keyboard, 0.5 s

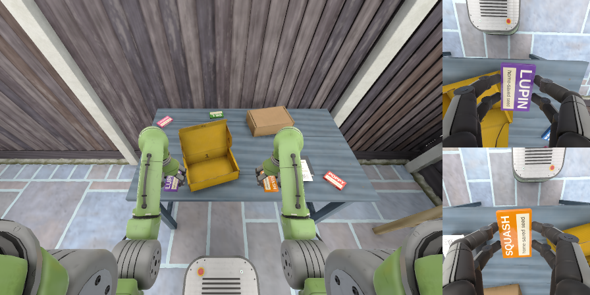R 200 635 323, 0 100 0, -100 0 0, 51, tips 18 -35 146, 18 32 146, -18 33 146, -18 -33 146. L -200 635 323, 0 100 0, -100 0 0, 51, tips 18 35 146, 18 -32 146, -18 -33 146, -18 33 146. Base. Head 0 52. Camera 1556, 0 79 61, 100 0 0

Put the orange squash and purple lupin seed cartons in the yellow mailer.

R> a62 f3 w30 i1 q6 x15 L> d1 x15 middle 0 -1 1
